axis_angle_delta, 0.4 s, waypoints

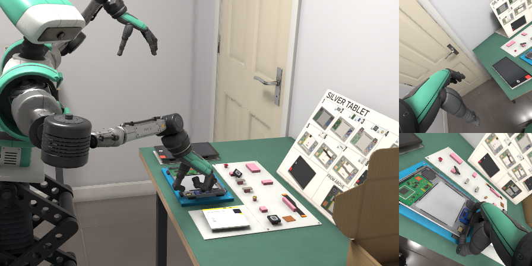R 459 -296 870, -14 0 -99, 99 -1 -14, 29, tips 16 17 107, 16 77 108, 6 43 74, -10 40 66, -22 39 59. L 400 208 1166, 0 0 -100, -100 0 0, 96, tips 15 12 123, 21 -106 124, 4 -106 125, -13 -107 122, -28 -104 102. Base. Camera 83 -1512 1494, 29 90 -33, 96 -29 3

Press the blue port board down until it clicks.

right position: 0.0 0.0 -1.3; gripper: 2.8; thumb: 0.0 -0.1 0.0; index: 0.0 0.0 0.1; middle: 0.0 0.0 -0.1; ring: 0.0 0.0 0.0; little: 0.0 0.0 0.0
left position: 0.0 0.0 0.0
base: 0.0 0.0 0.0
